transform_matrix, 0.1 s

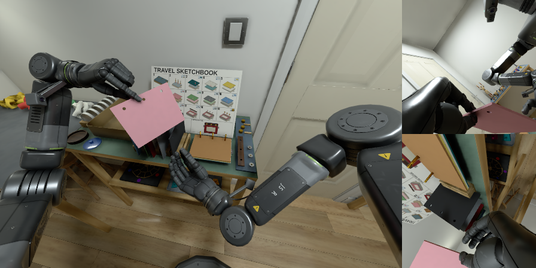R 421 84 944, 58 56 59, 37 46 -81, 13, tips 15 33 125, 22 61 126, 4 60 125, -12 61 122, -28 63 109. L 488 203 1090, 7 -77 -64, 26 63 -73, 0, tips 15 -39 124, 21 -51 126, 7 -45 63, -10 -43 56, -22 -42 51. Base. Head 4 33. Camera 172 8 1260, 73 6 -68, 7 -100 -1
right matrix: 0.726 0.368 0.581 0.421 -0.685 0.462 0.564 0.084 -0.061 -0.807 0.587 0.944; gripper: 0.013; thumb: 0.015 0.033 0.125; index: 0.022 0.061 0.126; middle: 0.004 0.060 0.125; ring: -0.012 0.061 0.122; little: -0.028 0.063 0.109
left matrix: -0.962 0.265 0.067 0.488 0.121 0.631 -0.766 0.203 -0.245 -0.729 -0.639 1.090; gripper: 0.000; thumb: 0.015 -0.039 0.124; index: 0.021 -0.051 0.126; middle: 0.007 -0.045 0.063; ring: -0.010 -0.043 0.056; little: -0.022 -0.042 0.051
base: 0.000 0.000 0.000
head: 0.068 0.571

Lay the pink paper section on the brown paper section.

right matrix: 0.819 0.376 0.434 0.421 -0.574 0.563 0.595 0.098 -0.020 -0.736 0.677 0.956; gripper: 0.012; ring: -0.012 0.060 0.122
left matrix: -0.966 0.257 0.001 0.478 0.138 0.524 -0.841 0.216 -0.217 -0.812 -0.542 1.087; thumb: 0.019 -0.056 0.118; index: 0.020 -0.035 0.120; middle: 0.007 -0.044 0.064; little: -0.021 -0.042 0.051
